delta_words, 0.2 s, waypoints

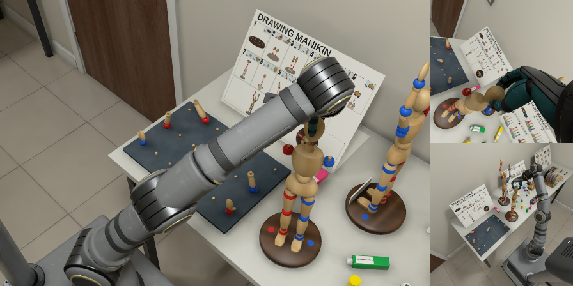R 179 657 616, 0 100 0, 38 0 93, 30, tips 13 17 105, 20 60 105, 6 60 105. Base. Camera 1885, -1 76 65, 100 1 0

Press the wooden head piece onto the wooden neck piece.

R down 2 away 1 tipnear 1 close 14t500510498i499495499m500495499 B501500500
